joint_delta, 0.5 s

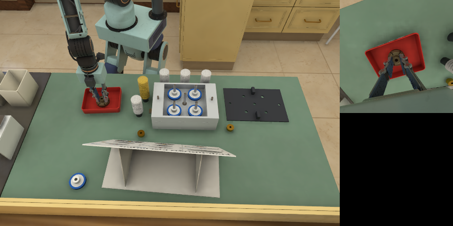R joints 8 27 21 133 -25 23 13, 370 62 38, 1 0 -100, -36 93 0, 23. Torso joints 348. Camera 838 583 858, -51 -22 -83, -39 92 0

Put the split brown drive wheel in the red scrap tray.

R500500500500500500500515
